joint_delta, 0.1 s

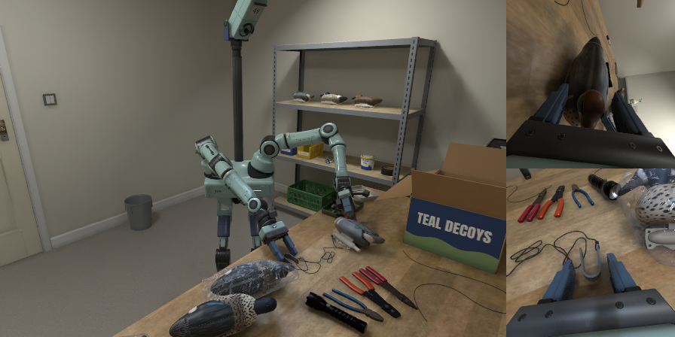R joints -16 84 21 37 98 -11 38, 653 171 782, 73 44 -53, 52 -86 0, 54. L joints 80 49 53 99 105 25 69, 473 460 834, 95 -11 -29, 21 -44 87, 72. Torso joints 285. Camera 1633 13 1430, -95 4 -31, 4 100 -1

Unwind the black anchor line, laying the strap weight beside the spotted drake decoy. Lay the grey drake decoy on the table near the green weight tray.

R493481466528477511558500 L506495502508501504499500
